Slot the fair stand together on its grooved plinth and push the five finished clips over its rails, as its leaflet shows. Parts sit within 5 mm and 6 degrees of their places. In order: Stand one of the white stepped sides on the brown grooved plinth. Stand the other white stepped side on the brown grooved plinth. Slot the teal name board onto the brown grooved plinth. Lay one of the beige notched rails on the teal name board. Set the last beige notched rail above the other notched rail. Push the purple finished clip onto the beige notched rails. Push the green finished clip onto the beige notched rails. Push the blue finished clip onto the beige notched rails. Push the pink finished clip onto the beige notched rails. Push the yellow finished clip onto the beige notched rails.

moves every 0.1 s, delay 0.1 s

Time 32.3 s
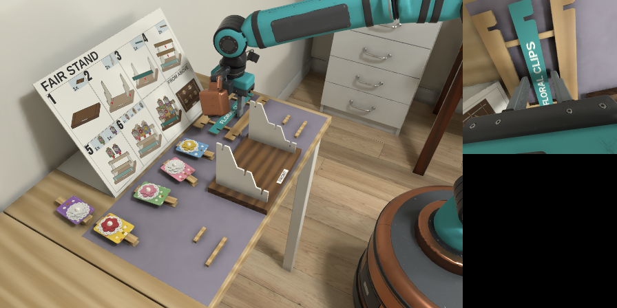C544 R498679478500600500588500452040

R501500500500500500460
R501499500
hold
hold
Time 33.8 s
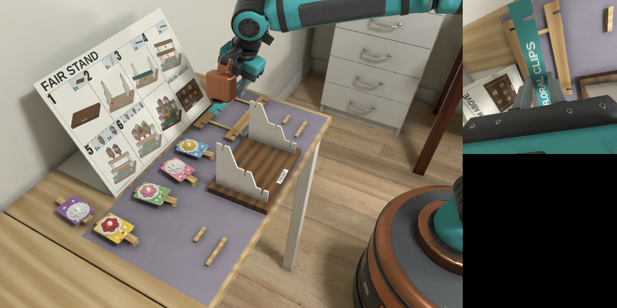C544 R500656474482597519582525449027

R528453444532505531500
R531463438531500532500
R532474434528495533500
R532488433524490533500
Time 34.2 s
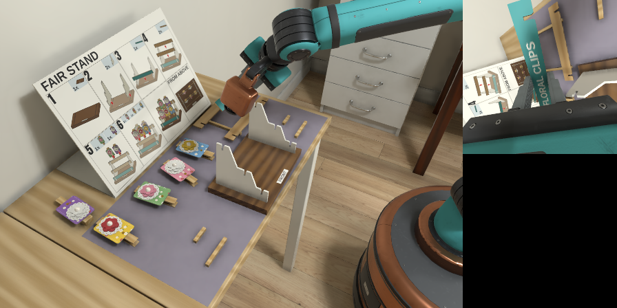C544 R508641459458576550565563458027

R531501434520487533500
R529515436516485533500
R526526438513483532500
R523536441511483531500
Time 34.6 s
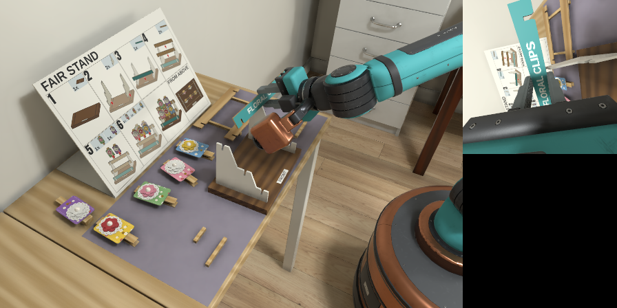C544 R517640440432544559541589481027

R520542443509483530500
R516544451507486526500
R511541460505490521500
R506535474504494515500
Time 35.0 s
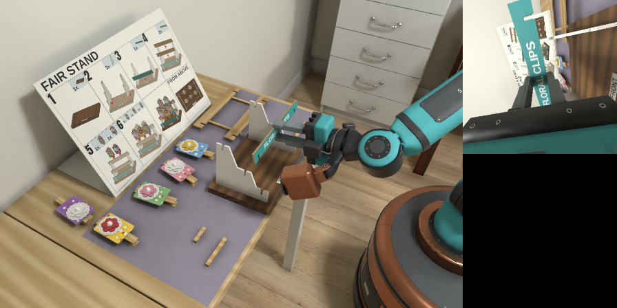C544 R523650425415517550517598495027

R501528485503497510500
R500518493
hold
hold
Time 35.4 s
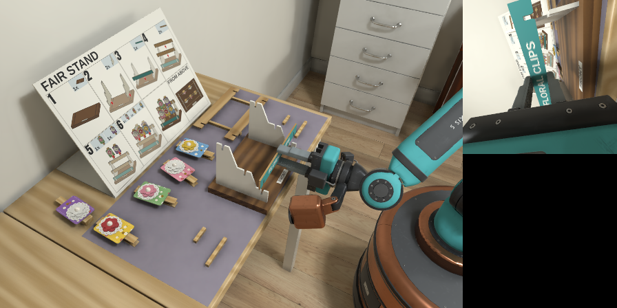C544 R525661416410501544501600499027

hold
hold
hold
R500501500
R500503501500499500500
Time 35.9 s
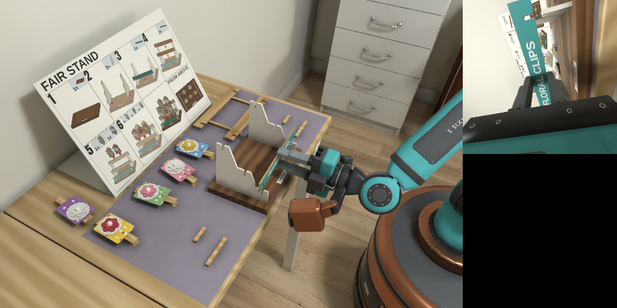C544 R525662416410500544500600500027

R500506501
R501507501
R501507500
R501507500
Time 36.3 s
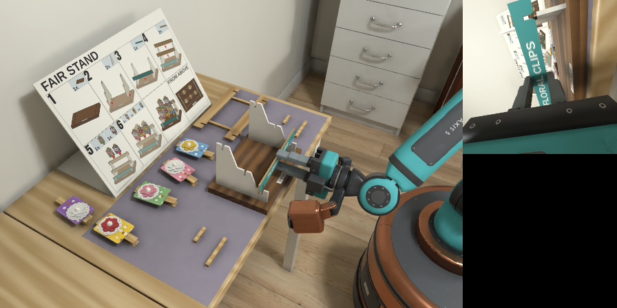C544 R524664416410500544500600500027

R501507500
R501507500
R501507500
R501507500
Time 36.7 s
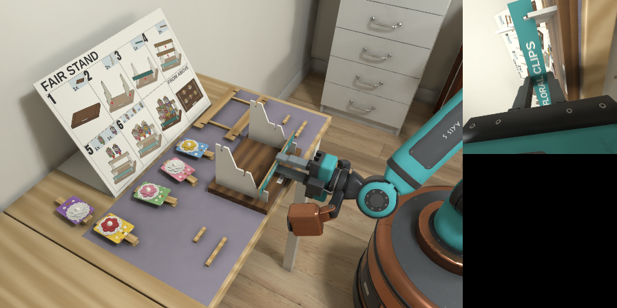C544 R524667416410500544500600500027

R502507500
R502506500
R501505500
R501504500
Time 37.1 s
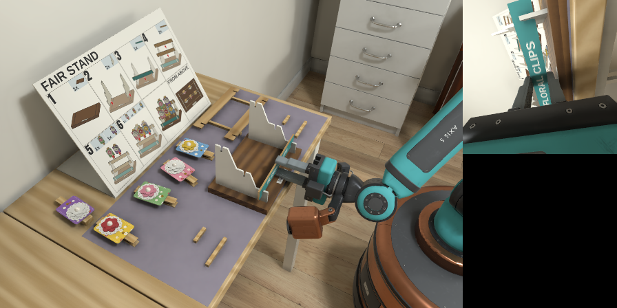C544 R524669416410500544500600500027

hold
hold
hold
hold
R501498500500500501510
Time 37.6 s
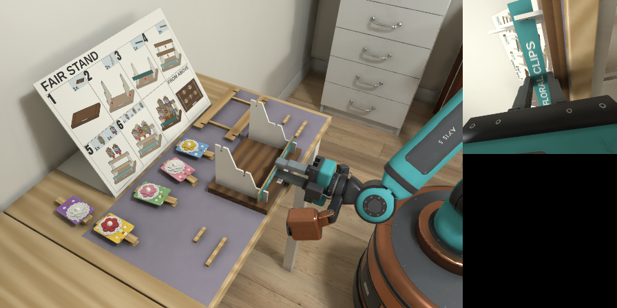C544 R524670416410500544500600500027

R501497500500500501505
hold
R502499499
R508496496
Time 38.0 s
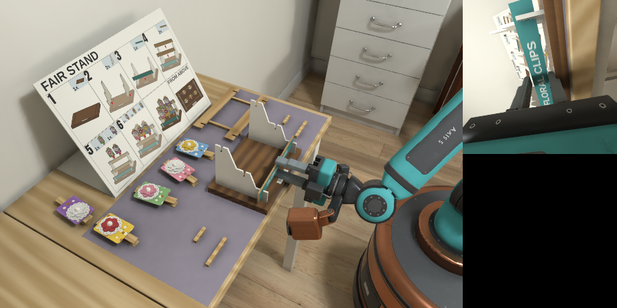C544 R524670416410500544499600500031

R515494493500500499500
R522489493499500497500
R524483497498501495500
R521476507498501492500
